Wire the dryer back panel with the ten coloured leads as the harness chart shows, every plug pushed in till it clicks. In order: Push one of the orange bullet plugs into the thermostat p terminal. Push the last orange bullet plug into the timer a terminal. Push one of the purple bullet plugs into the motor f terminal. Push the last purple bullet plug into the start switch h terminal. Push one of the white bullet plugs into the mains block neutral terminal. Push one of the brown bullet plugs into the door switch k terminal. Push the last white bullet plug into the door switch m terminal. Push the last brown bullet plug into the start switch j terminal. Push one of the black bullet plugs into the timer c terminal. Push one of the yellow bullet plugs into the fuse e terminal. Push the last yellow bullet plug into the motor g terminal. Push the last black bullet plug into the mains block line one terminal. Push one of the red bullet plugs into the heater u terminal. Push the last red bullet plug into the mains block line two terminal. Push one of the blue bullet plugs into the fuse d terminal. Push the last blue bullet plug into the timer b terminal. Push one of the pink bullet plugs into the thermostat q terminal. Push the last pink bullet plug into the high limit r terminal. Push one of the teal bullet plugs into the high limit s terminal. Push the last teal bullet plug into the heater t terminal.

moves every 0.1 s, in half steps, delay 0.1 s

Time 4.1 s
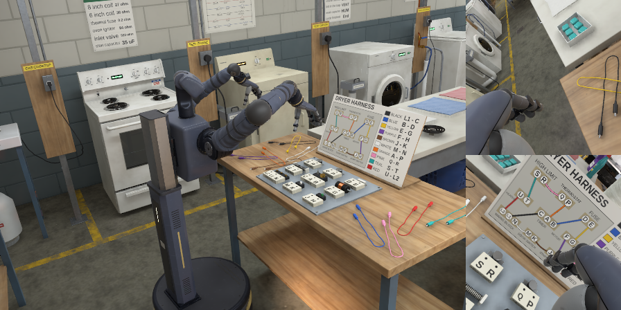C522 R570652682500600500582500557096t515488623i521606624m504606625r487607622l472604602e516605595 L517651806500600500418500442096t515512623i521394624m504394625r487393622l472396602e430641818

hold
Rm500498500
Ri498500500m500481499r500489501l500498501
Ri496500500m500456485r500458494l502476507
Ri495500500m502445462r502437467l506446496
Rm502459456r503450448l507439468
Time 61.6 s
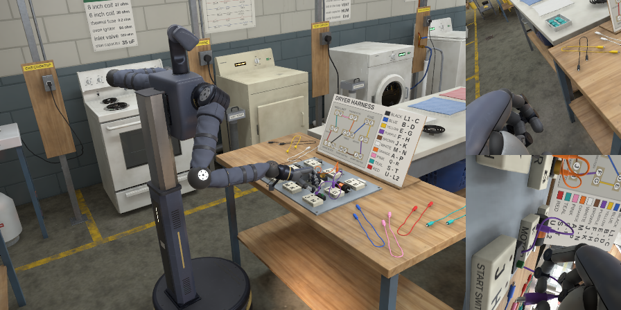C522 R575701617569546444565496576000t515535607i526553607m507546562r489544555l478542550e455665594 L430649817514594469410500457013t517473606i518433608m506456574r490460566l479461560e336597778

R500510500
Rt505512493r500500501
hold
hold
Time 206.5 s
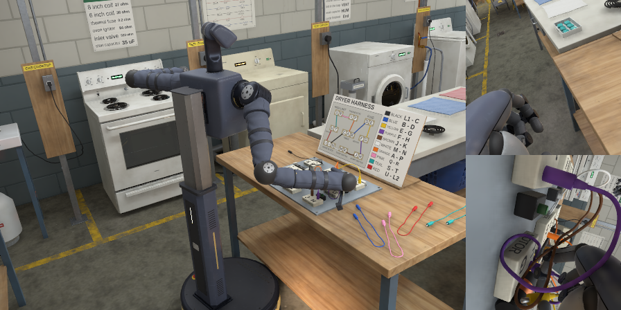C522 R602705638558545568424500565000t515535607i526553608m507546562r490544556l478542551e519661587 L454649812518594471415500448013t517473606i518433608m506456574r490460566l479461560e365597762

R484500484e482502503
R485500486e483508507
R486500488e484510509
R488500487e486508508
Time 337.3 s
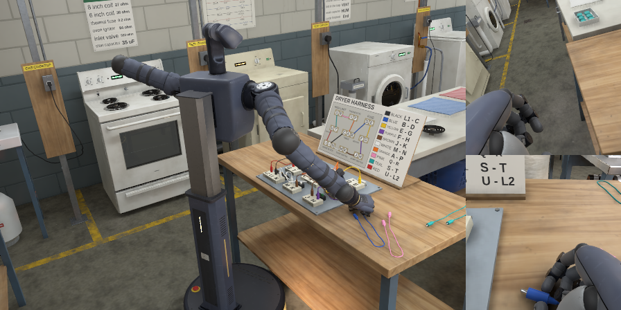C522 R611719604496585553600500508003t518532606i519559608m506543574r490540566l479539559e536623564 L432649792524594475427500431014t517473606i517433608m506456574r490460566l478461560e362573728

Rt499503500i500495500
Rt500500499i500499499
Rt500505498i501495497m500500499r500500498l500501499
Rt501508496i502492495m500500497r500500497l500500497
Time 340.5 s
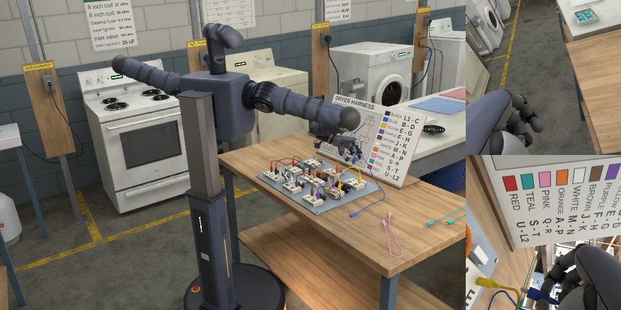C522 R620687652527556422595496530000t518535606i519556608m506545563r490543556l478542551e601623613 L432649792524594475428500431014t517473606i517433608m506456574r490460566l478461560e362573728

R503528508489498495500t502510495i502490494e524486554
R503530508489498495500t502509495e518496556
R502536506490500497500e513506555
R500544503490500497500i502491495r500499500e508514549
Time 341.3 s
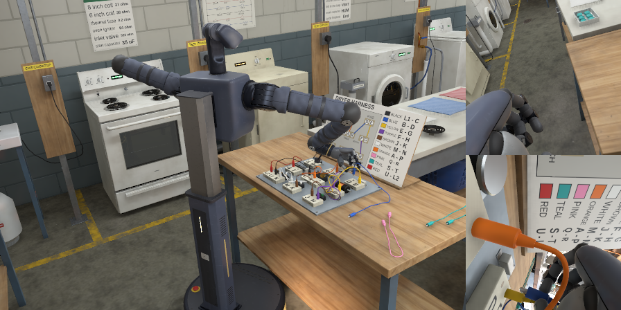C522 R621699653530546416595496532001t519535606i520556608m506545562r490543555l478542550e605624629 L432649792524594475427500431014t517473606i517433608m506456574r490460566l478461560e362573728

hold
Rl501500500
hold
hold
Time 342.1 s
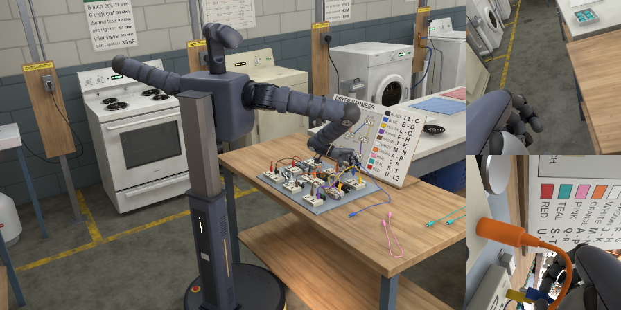C522 R621701653531546417594496533001t519535606i520556608m506545563r490543555l478542551e605625630 L432649792524594475428500431014t517473606i517433608m506456574r490460566l478461560e362573728

R502518499497500500500
R500510500
R500504500500500500500
hold
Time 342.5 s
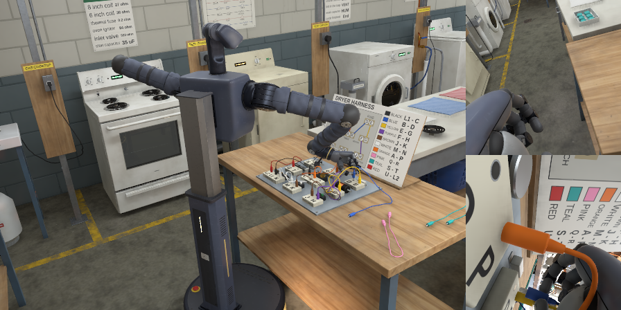C522 R621703653531545416594496533001t519535606i520556608m506545563r490543555l478542551e605627631 L432649792524594475428500431014t517473606i517433608m506456574r490460566l478461560e362573728

hold
Rt501510495i501489493
hold
R499502498
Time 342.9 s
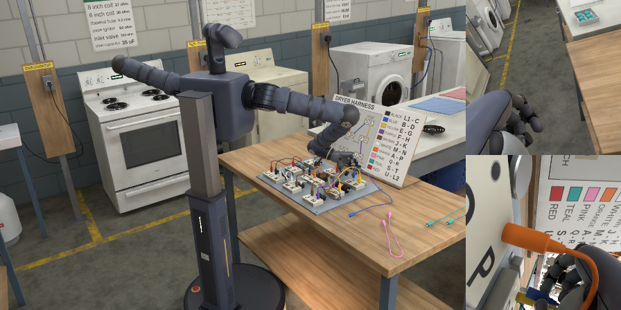C522 R621703653531545416594496533001t519535606i519556608m506545563r490543555l478542551e605627631 L432649792524594475428500431014t517473606i517433608m506456574r490460566l478461560e362573728

R499504498502500499500
R499506498
R500506500
R500508500
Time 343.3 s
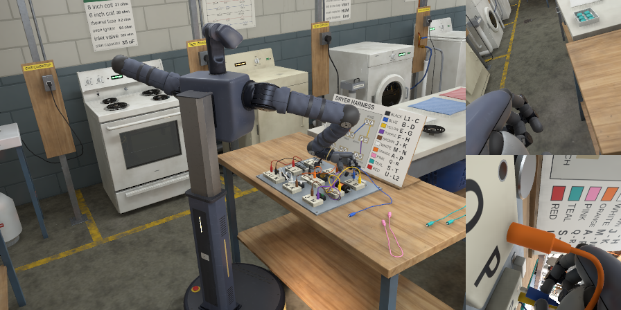C522 R621704653531546417594495533001t519535606i519556608m506545563r490543555l478542551e605627631 L432649792524594475428500431014t517473606i517433608m506456574r490460566l478461560e362573728

R500508500
hold
R500504503t502513493i503488492
R500506503t502515491i503485490
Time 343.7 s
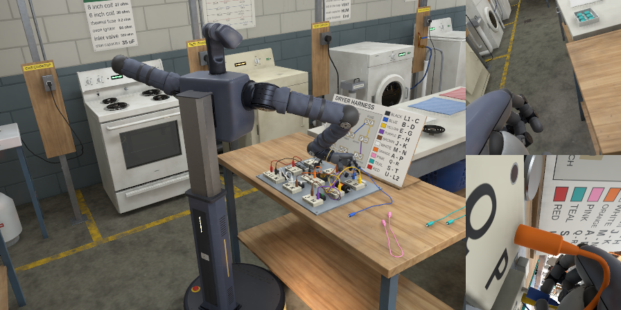C522 R621705653531546417594495533001t518535606i519556608m506545563r490543555l478542551e605628632 L432649792524594475428500431014t517473606i517433608m506456574r490460566l478461560e362573728

R500508503t502518490i504483488
R500508503t503520488i505481486
R500508503t504522486i505480484
R498508501t504523485i505479483
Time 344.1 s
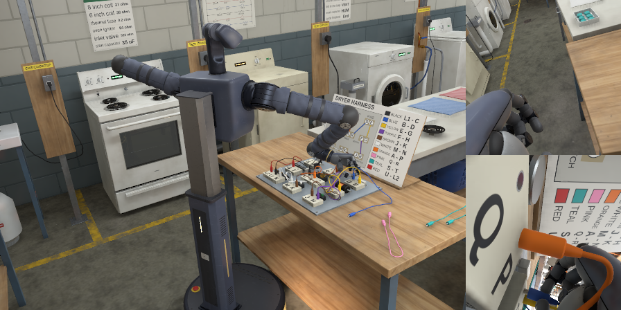C522 R621706653531546417594495533000t518535606i519556608m506545563r490543555l478542551e605628632 L432649792524594475427500431014t517473606i517433608m506456574r490460566l478461560e362573728

R498510501
R498514501
R498516501
R497516500
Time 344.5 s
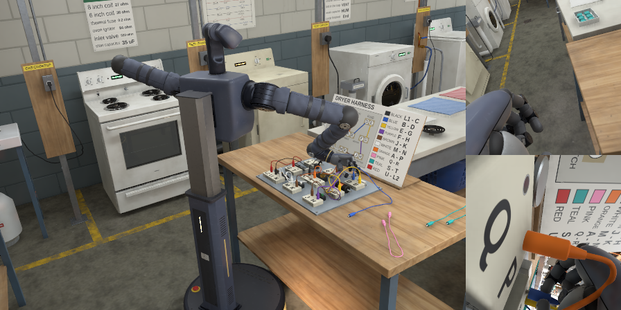C522 R621707654532546417594494533000t517536605i519556608m506545563r490543555l478542551e605629633 L432649792524594475427500431014t517473606i517433608m506456574r490460566l478461560e362573728

R497518500
R497516500
R497518500
hold
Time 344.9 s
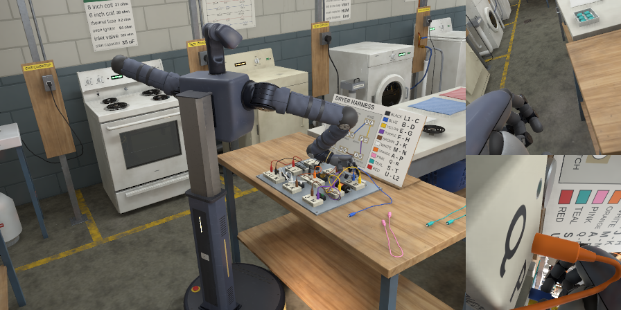C522 R621708654532546417594494532000t516536605i518557608m506545563r490543555l478542551e604630633 L432649792524594475428500431014t517473606i517433608m506456574r490460566l478461560e362573728

hold
hold
R500510500t503512493i503486492
R500504500t500501500i500498500
R499502498t500499500i500501500
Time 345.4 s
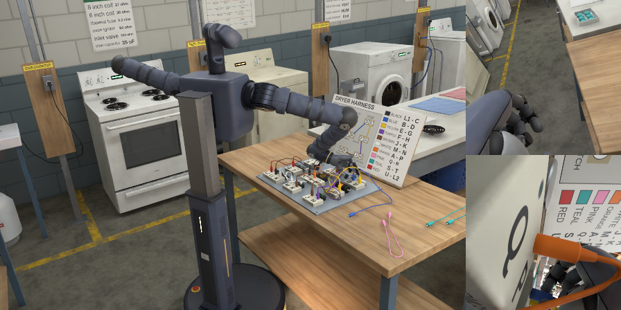C522 R621708654531546417594494533000t515536605i518557608m506545563r490543555l478542551e604630633 L432649792524594475427500431014t517473606i517433608m506456574r490460566l478461560e362573728

R499500498t500497501i500503500
R500496497t501496500i500503500
Rt500493501i499508500m500499502r500499502l500499501
R500494500t501493500i499509499m500499506r500498506l500498504
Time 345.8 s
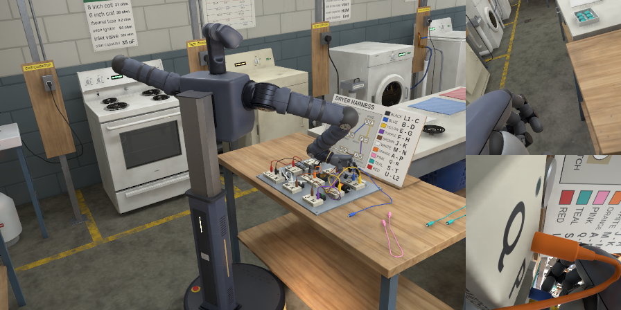C522 R621707653531546417594495533007t515531605i518562609m506545563r490543556l478542551e604629633 L432648792524594475428500431014t517473606i517433608m506456574r490460566l478461560e362573728

R500494500t501496501i499506499r500499504l501498506
Ri500501499m500500506r500498504
Ri500499500m500500506r500499505
Rt501500500l500500502
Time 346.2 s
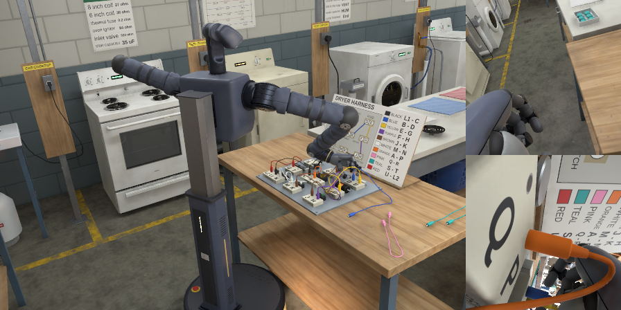C522 R621707653531546417594495533013t516527606i517567607m506544571r490540562l479539557e605629632 L432649792524594475428500431014t517473606i517433608m506456574r490460566l478461560e362573728

hold
R498496501m500500501r500500502l500500502
R495478511e505488506
R492456520501500502500e508476504
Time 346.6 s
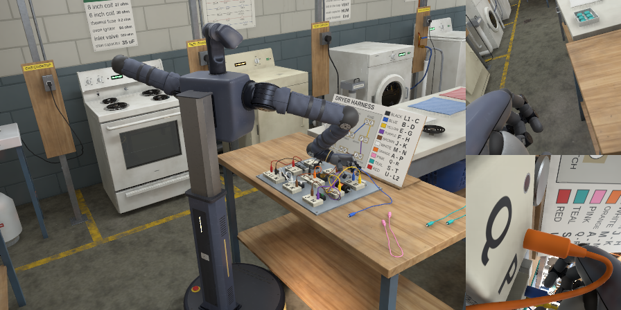C522 R620705654531546417594495533013t517527606i517567608m506544574r490540565l479539559e605628633 L432649792524594475427500431014t517473606i517433608m506456574r490460566l478461560e362573728

R487430527510494503500l500500501e512452489
R483412527519488509500e508436467
R483420517528482515500e496438434
R486436505534478517500
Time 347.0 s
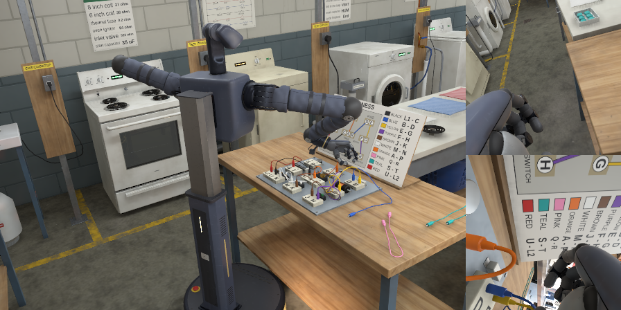C522 R617690660534555424592496539013t517527606i517567608m506544574r490540566l478539560e607619629 L432649792524594475428500431014t517473606i517433608m506456574r490460566l478461560e362573728

R492446499537478520500
R498448501537476520500
R506448501536476523500
R510450500535476524500
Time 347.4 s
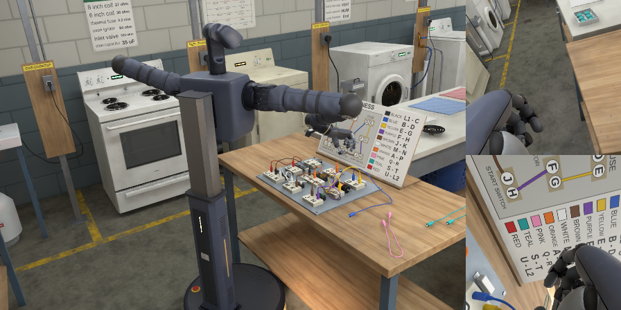C522 R616678661534581452583497555013t517527606i517567608m506544574r490540566l478539560e595607598 L432648792524594475427500431014t517473606i517433608m506456574r490460566l478461560e362573728

R509452499534476527500
R506454498533476528500
R495454496533476528500
R484454494532476531500e413504437
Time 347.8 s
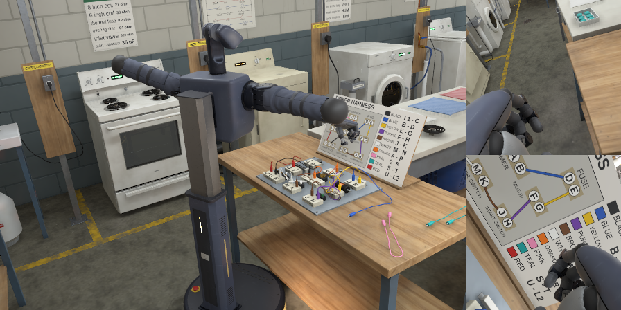C522 R616668662522595479572499569013t517527606i517567608m506544574r490540566l478539560e576605577 L432649792524594475428500431014t517473606i517433608m506456574r490460566l478461560e362573728

R474454494531476532500e423504452
R468456496529478533500e437496464 Le501500502
R472456495527478537500e456496477 Le500502500
R479456498525478538500e475502486
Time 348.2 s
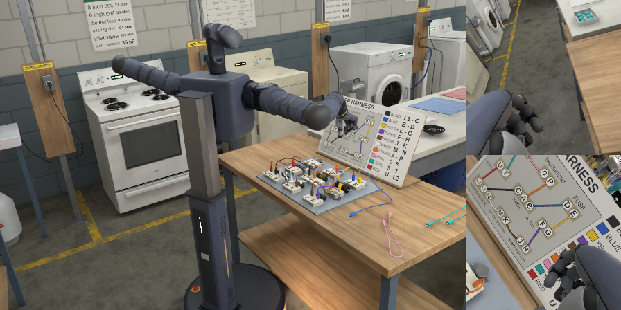C522 R609658662499600502560499580013t517527606i517567608m506544574r490540566l478539560e562605569 L432649792524594475427500431014t517473606i517433608m506456574r490460566l478461560e362573728

R487460499523478535500e492512496
R493464500521480532500e504514502
R497470502514484527500
R498480501510488520500
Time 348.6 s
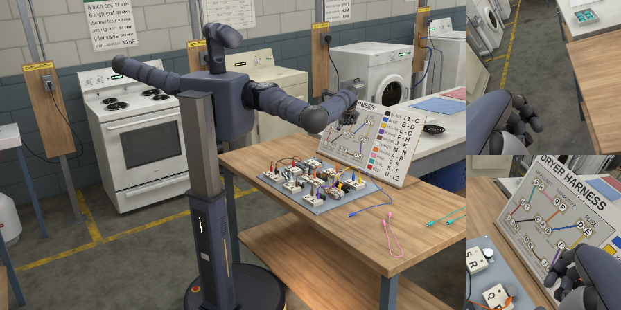C522 R605650662475596514547499588013t517527606i517567608m506544574r490540566l478539560e562607569 L432648792524594475427500431014t517473606i517433608m506456574r490460566l478461560e362572728

R498490501505494511500
hold
hold
hold
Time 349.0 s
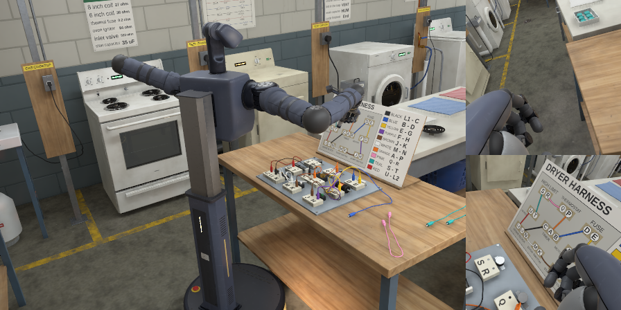C522 R605648663470594516545499589013t517527606i517567608m506544574r490540566l478539560e563608569 L432649792524594475427500431014t517473606i517433608m506456574r490460566l478461560e362572728

B499500498
B498500490
B495500479
B492500468
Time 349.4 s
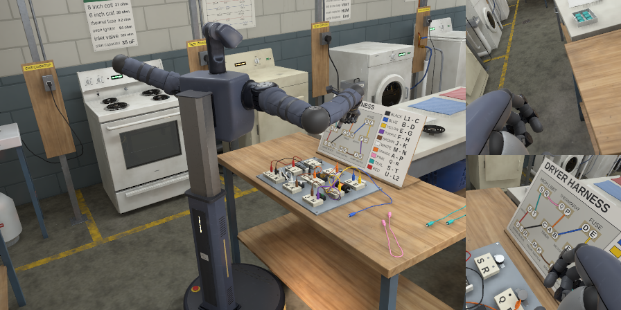C522 R604649658470594516548500588013t517527606i517567608m506544574r490540566l478539560e559608566 L436649792523594474425500433014t517473606i517433608m506456574r490460566l478461560e363572731

R499498496 L500498497 B490500458
R498498494 L500498497 B488501449
L502500499 B485501441
B483501435
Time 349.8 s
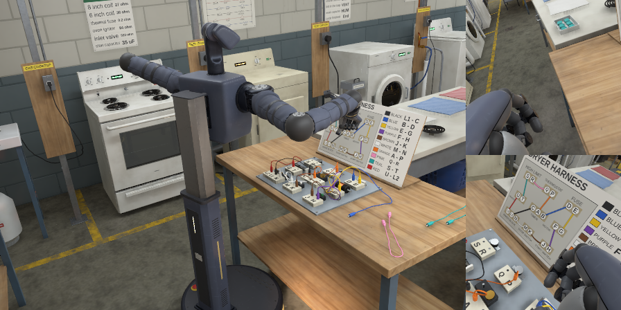C522 R599648633473594521560500580013t517527606i517567608m506544574r490540566l478539560e540608550 L452649792519594471416500445014t517473606i517433608m506456574r490460566l478461560e371572742

R499500498 L500500500 B482501430
B482501425
B481501423
B480502421
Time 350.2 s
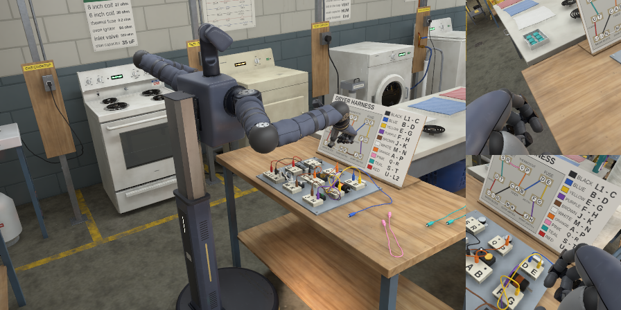C522 R583649600479594526577500564013t517527606i517567608m506544574r490540566l478539560e507608531 L476649787512594468406500465014t517473606i517433608m506456574r490460566l478461560e386572757

L500500500 B481502422
B481502425
B482501429
B483501433
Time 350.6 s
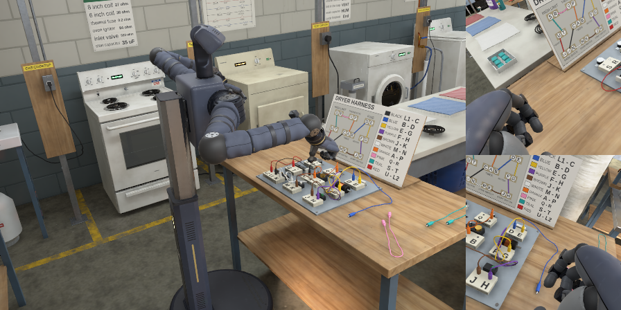C522 R560649569485594531589499545013t517527606i517567608m506544574r490540566l478539560e470608520 L499648776504594466401500488014t517473606i517433608m506456574r490460566l478461560e404572768

B485501439
B487501446
R501500502 B489501455
L500500503 B491501465
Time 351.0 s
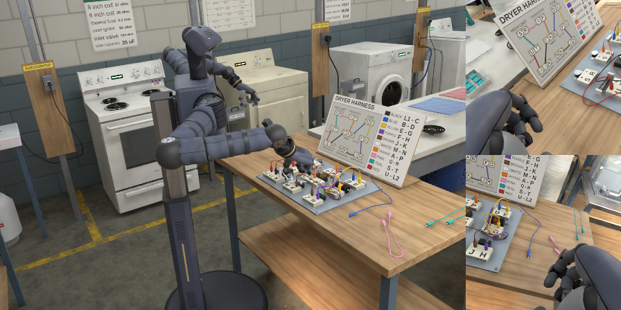C522 R539648551491594533596499529013t517527606i517567608m506544574r490540566l478539560e442608518 L513648765498594466400500505014t517473606i517433608m506456574r490460566l478461560e419572773

B494501476
R502500503 B497500486
L500502503 B499500493
R504500502 B500500487
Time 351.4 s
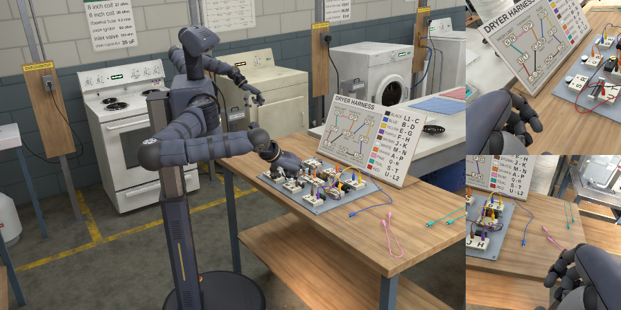C522 R532648547492594533597499524013t517527606i517567608m506544574r490540566l478539560e434608518 L517649762497594466400500510014t517473606i517433608m506456574r490460566l478461560e423572774

L500500500 B500500473
R498500497 L500498497 B500500456
L502498496 B500500444
B500500435
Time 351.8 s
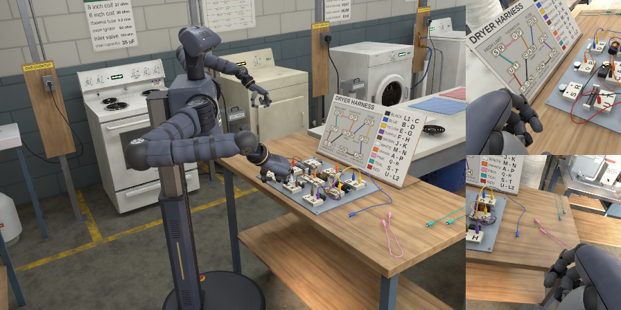C522 R519648537496594534599500512013t517527606i517567608m506544574r490540566l478539560e418608520 L530648752493594466402500522014t517473606i517433608m506456574r490460566l478461560e438572776

B500500431
R500500500 B500500432
L500500500 B500500436
B500500444
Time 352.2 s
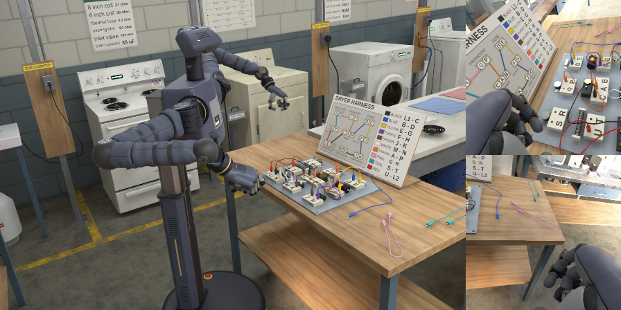C522 R495649524503594534600500492013t517527606i517567608m506544574r490540566l478539560e392608529 L550649733486594469409500541014t517473606i517433608m506456574r490460566l478461560e464572774

B500500455
L498500501 B500500470
B501500486
R504498502 L498500504 B508500497
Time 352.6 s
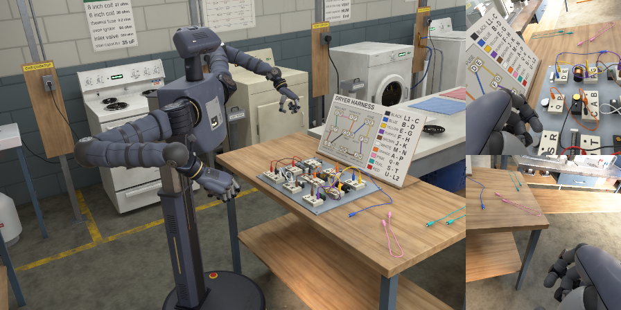C522 R482649520507594533598499482013t517527606i517567608m506544574r490540566l478539560e381608534 L557648722483594470413500550014t517473606i517433608m506456574r490460566l478461560e477572772

B521500501
R507502500 B536500500
B545500498
B544500497
